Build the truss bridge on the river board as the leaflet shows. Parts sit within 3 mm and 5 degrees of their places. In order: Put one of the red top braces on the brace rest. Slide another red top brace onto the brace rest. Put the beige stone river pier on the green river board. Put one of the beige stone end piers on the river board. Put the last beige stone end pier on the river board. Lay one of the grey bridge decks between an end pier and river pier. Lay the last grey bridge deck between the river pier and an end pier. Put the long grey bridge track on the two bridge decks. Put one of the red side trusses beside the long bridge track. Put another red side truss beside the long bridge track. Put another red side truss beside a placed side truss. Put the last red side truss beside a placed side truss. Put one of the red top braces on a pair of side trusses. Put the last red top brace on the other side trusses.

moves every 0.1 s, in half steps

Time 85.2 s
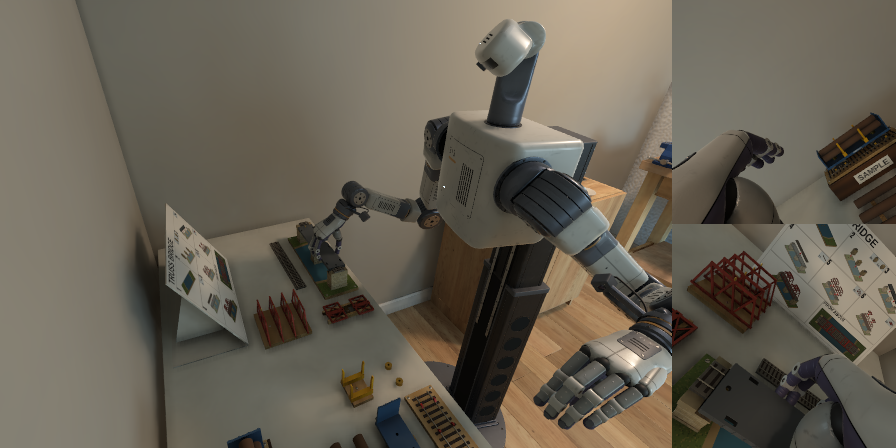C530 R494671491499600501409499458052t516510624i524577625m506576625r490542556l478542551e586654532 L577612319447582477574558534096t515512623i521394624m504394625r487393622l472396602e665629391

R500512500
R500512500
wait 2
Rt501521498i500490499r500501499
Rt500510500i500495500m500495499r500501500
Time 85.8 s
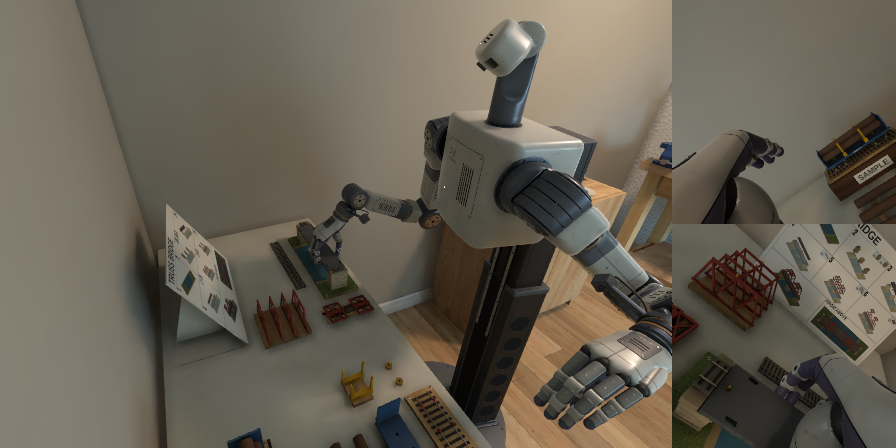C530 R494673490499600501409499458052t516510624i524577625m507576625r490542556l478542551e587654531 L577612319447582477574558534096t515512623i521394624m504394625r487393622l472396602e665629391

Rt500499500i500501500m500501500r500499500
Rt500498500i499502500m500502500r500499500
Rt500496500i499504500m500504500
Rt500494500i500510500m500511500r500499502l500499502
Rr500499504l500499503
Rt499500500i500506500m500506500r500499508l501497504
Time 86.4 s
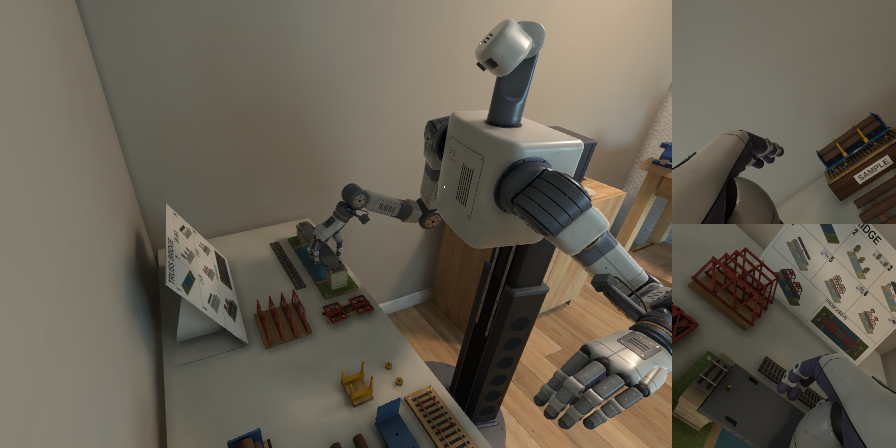C530 R494673491499600501409499458065t516504624i524584626m507584625r490541557l478541552e587654531 L577612319447582477574558534096t515512623i521394624m504394625r487393622l472396602e665629391

Rt500503500l501499505
hold
Rt500502500r500500502l500500503
R500496500r500500502
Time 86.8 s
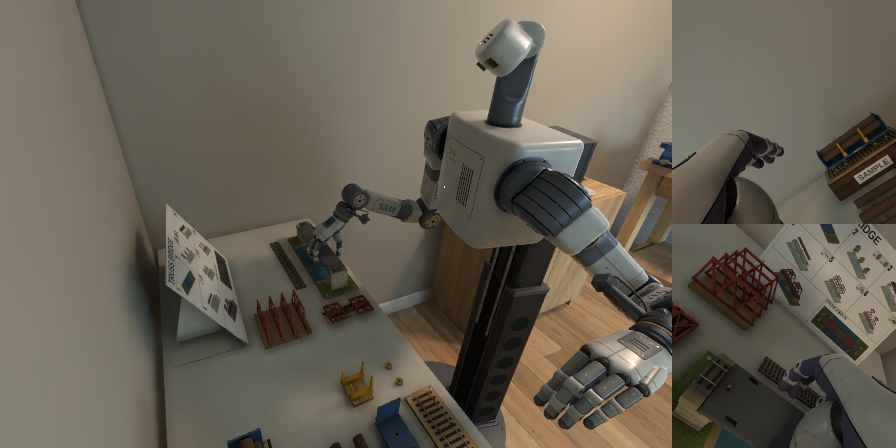C530 R494673491499600501409499458067t515505624i523588626m507588625r490540564l479540557e587654531 L577612319447582477574558534096t515512623i521394624m504394625r487393622l472396602e665629391

R500486500l500500502
R500472500
R500458500
R500458500
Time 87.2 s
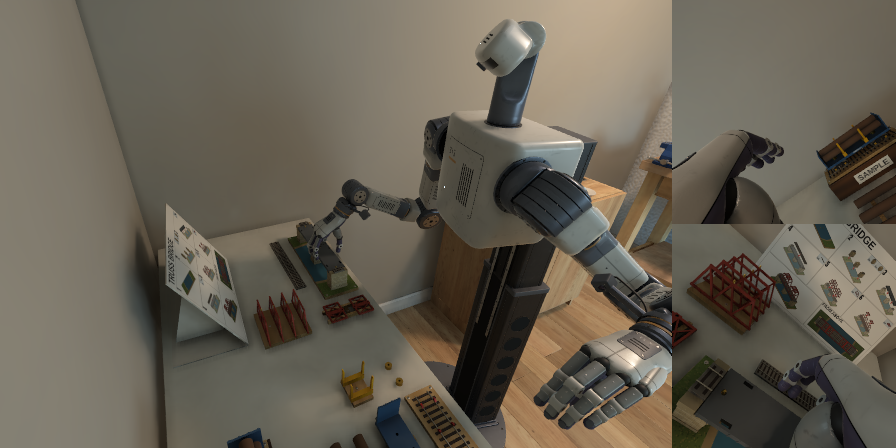C530 R494670491499600501409499458067t515506624i523587626m507588625r490540566l478539559e584654532 L577612319447582477574558534096t515512623i521394624m504394625r487393622l472396602e665629391

R500468500
R500482500e490502494
hold
R500498500
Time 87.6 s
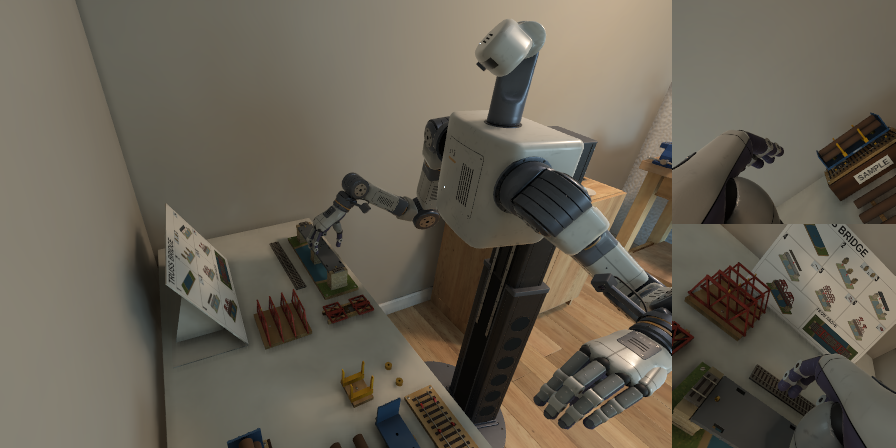C530 R494664491499600501409499458067t515506624i523587626m507588625r490540566l478539559e582654531 L577612319447582477574558534096t515512623i521394624m504394625r487393622l472396602e665629391

hold
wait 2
Rt500498500i499503500m499493498
Rt500492500i497509500m498474488
Rt500486499i494515499m499461469
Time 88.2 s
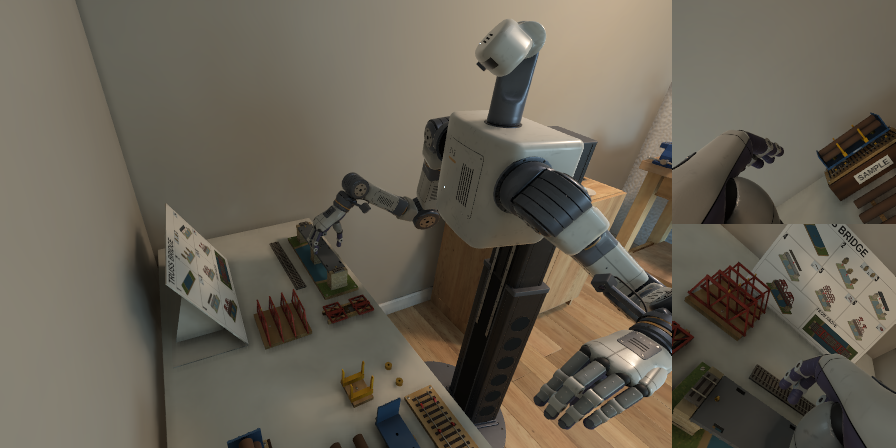C530 R494664491499600501409499458066t515502625i522593626m505571619r490540566l478539559e582654531 L577612319447582477574558534096t515512623i521394624m504394625r487393622l472396602e665629391

Rt500484498i494514498m500465457
Ri495509498m502481465
Rt500494499i497504499m501494482
Rm500498493
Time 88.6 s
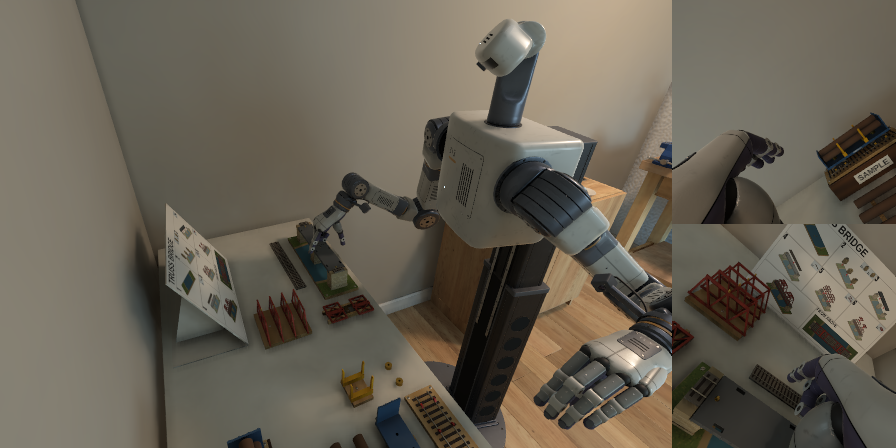C530 R494664491499600501409499458072t515488623i516606624m506543579r490540566l478539559e582654531 L577612319447582477574558534096t515512623i521394624m504394625r487393622l472396602e665629391

Rm500500495
Rt500502501i500499501
R498494501t500516502i500488502
R498484501499500503500
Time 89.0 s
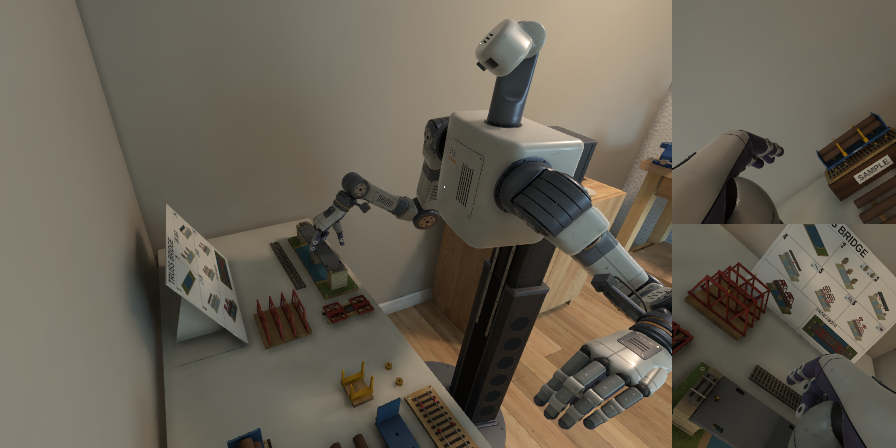C530 R494663491499600501409499458061t515496625i515599625m506544575r490540566l478539559e582654531 L577612319447582477574558534096t515512623i521394624m504394625r487393622l472396602e665629391

R487476505499500510500t500506501i500495501
R472474511499500519500t500504500i500492501m500500498r500500499
R454486517499500526500i500496500m500500499r499500500
R443502521498498533500t500502499m500499500r500500501
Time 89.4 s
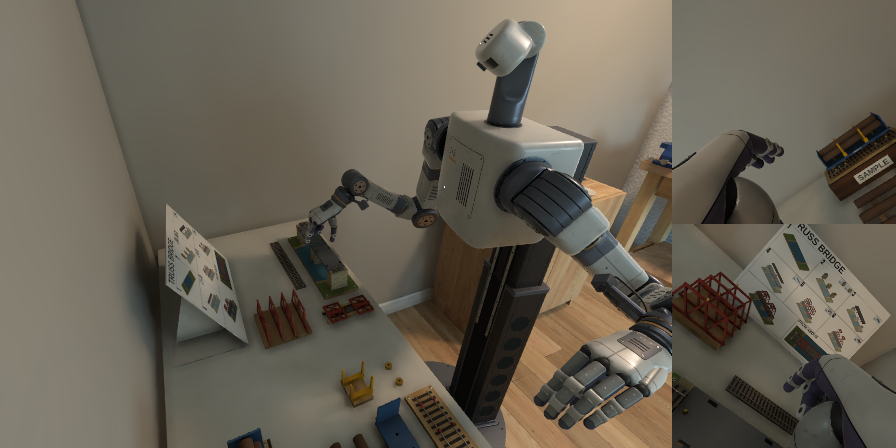C530 R487659493485599500411486457050t515502625i515590626m506544573r490540566l478539559e581654533 L577612319447582477574558534096t515512623i521394624m504394625r487393622l472396602e665629391

R430520526498498533500i500501499m500500501r500500501
R418532531497500532500t500506500i500494500m500500499r500500499
R411542530497500515500t500502500i500499500m500501500r500500499
R408548529500500496500t500501500
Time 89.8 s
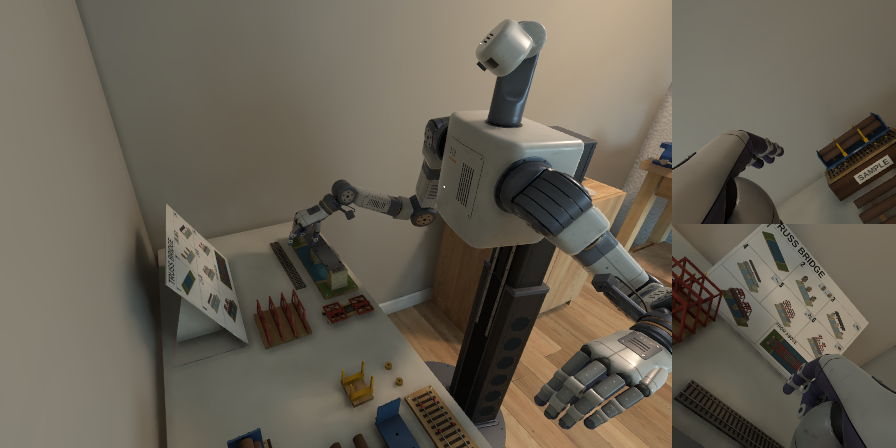C530 R470666499470595498414472457046t515505625i515588626m506544573r490540566l478540559e580653534 L578612319447582477574558534096t515512623i521394624m504394625r487393622l472396602e665629391

R414550526501500478500t500498500m500500501r500500501
R425552522502500467500e399486496
R442550519502500467500
R457550513501500469500
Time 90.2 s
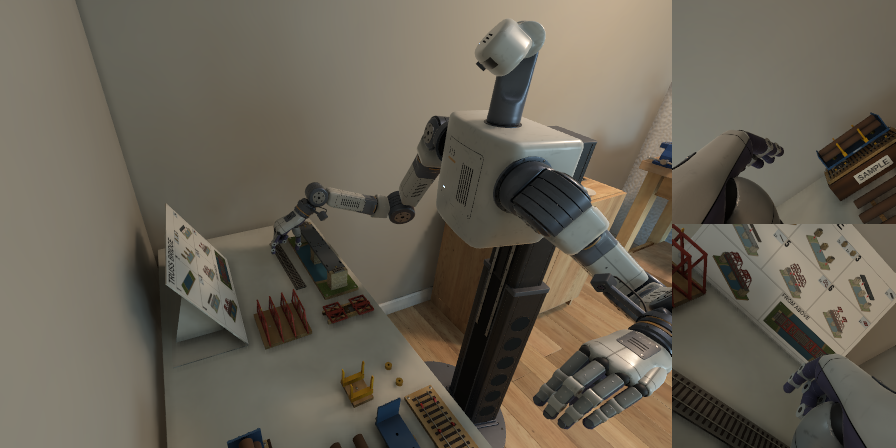C530 R457676503491600499410491457048t515503625i515590626m506544574r490540566l478540559e561650534 L577612319447582477575558534096t515512623i521394624m504394625r487393622l472396602e665629391

R473546509500500477500
R484536504501500486500
R494522501
hold
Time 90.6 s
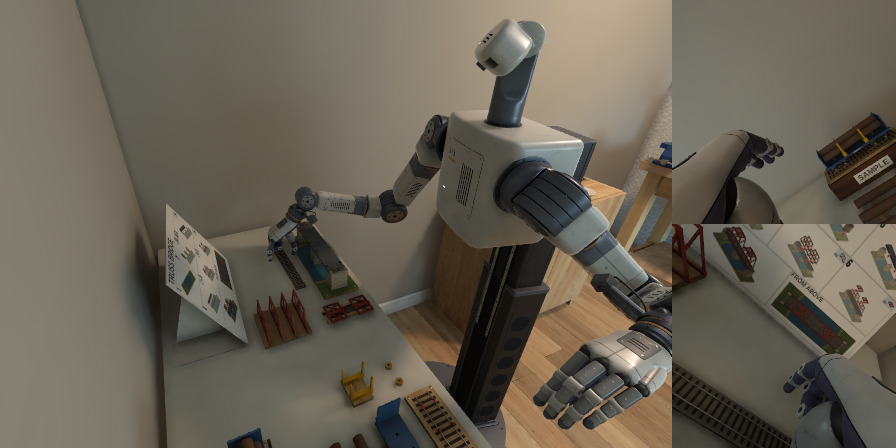C530 R454683504500600500410500457048t515503625i515590626m506544574r490540566l478540559e554648533 L577612319447582477575558534096t515512623i521394624m504394625r487393622l472396602e665629391

R502502499500500500500
hold
hold
R500506500
R500514500
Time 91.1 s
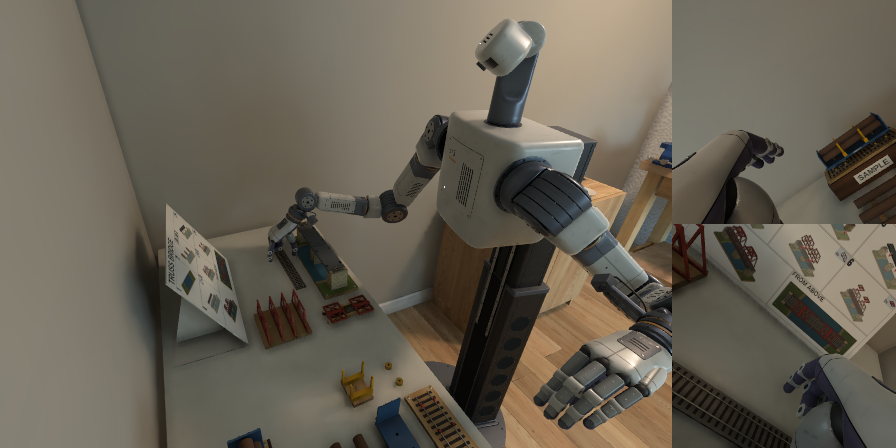C530 R454684504500600500410500457048t515503625i515590626m506544574r490540566l478540559e554649533 L577612319447582477574558534096t515512623i521394624m504394625r487393622l472396602e665629391

R500526500
R500532500
R500528500
R500518500
